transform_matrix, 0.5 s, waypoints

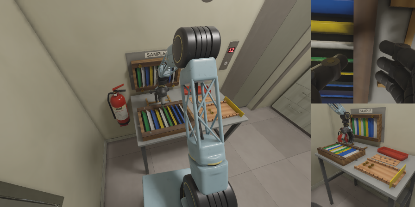R 733 39 96, 0 0 -100, 99 10 0, 50, tips 0 -39 176, 30 35 178, 0 35 178, -30 35 178. Base. Camera 21 192 796, 71 -10 -70, -15 -99 0
matrix: -0.102 0.995 0.000 0.733 0.995 0.102 0.002 0.039 0.002 0.000 -1.000 0.096; gripper: 0.050; thumb: 0.000 -0.039 0.176; index: 0.030 0.035 0.178; middle: 0.000 0.035 0.178; ring: -0.030 0.035 0.178
base: 0.000 0.000 0.000

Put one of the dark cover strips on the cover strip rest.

matrix: -0.103 0.995 0.000 0.733 0.995 0.103 0.003 0.039 0.003 0.000 -1.000 0.075; thumb: 0.000 -0.038 0.176
